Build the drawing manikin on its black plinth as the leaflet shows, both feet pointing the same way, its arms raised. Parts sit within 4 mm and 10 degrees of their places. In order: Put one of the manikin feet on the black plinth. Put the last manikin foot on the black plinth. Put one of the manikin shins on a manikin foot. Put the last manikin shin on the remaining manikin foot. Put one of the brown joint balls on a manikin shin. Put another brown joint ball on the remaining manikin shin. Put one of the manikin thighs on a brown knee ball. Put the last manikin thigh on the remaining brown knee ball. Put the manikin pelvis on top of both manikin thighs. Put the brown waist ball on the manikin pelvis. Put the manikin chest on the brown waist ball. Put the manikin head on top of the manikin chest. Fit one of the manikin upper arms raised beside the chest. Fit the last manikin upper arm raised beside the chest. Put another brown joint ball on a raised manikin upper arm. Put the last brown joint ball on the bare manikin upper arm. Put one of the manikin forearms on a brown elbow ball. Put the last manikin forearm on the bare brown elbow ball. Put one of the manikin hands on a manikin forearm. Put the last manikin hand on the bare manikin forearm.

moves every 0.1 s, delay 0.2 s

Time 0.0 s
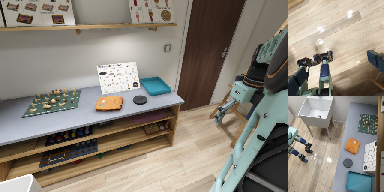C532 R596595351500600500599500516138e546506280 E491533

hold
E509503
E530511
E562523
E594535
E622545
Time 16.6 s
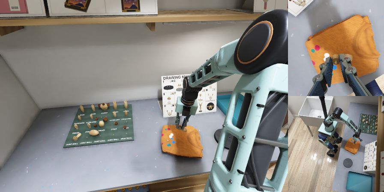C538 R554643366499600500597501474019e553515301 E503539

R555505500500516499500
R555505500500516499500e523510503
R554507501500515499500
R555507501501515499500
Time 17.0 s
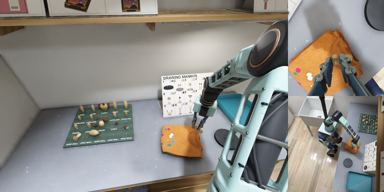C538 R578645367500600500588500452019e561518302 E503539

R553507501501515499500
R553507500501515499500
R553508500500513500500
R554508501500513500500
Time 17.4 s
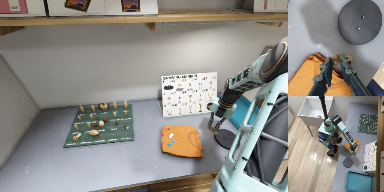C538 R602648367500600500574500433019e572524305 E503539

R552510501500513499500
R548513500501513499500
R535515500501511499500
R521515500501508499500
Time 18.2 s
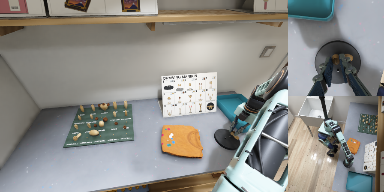C538 R636657367500600500549500413019e588541310 E503539

R496502498500501500500
R492504496500502500500
R492504496500502500500
R494503497500502500500
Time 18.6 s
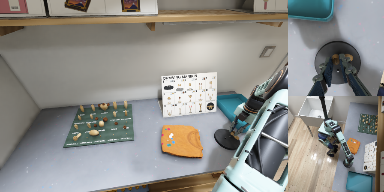C538 R635658367500600500549500413019e587540310 E503539

R497503498
R498504499
R499505500
R500505500
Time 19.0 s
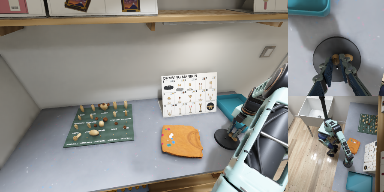C538 R632659366501600500546500411019e586539310 E503539

R500505500
R500506500
R499507500
R499507501
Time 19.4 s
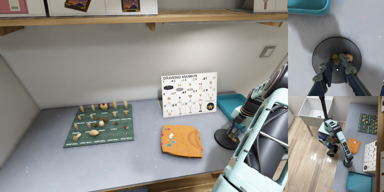C538 R632661366501600500546500411019e586540311 E503539

R499504500
hold
hold
R499501501500500501511
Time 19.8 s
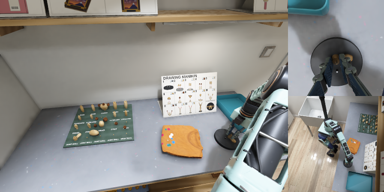C538 R633663366501600500546500411019e587541311 E503539

hold
R499501500500500500500
R500501499
R500501499
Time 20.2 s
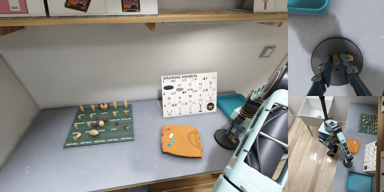C538 R632663366500600501546501411028e587541311 E503539

hold
hold
R499491500500498500500
R495480500500496500500
R480475500501492501500
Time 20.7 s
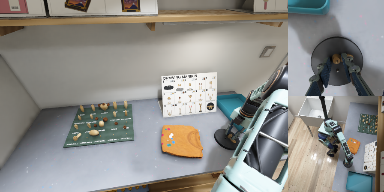C538 R632663366501600500546500411030e587541311 E503539

R463479499501488501500
R451484500501488501500e480474489
R447488500500489501503e479477491
R447492499500489501500
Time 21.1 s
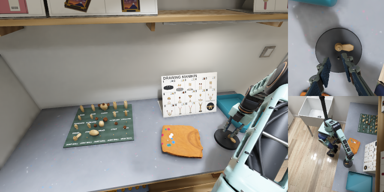C538 R624655365500600501556501417030e582533307 E503539

R446493500500489501500
R445492500501488501500
R445492499501487501500
R447493499500488501500
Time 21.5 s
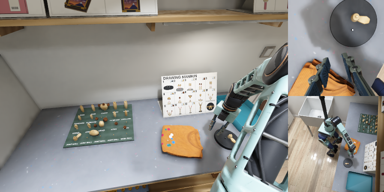C538 R601651365499600502569502428033e572523304 E503539

R447493500500488502500
R445493500501488502500
R445493499501488501500
R445493499501487501500
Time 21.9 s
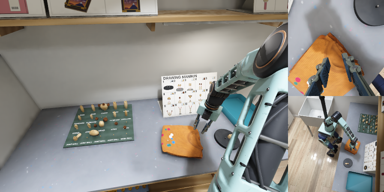C538 R577647365498600503582504442033e562517301 E503539

R447494500501488501500
R446495499501488501500
R446496499501488501500
R446497499501487501500e487499500
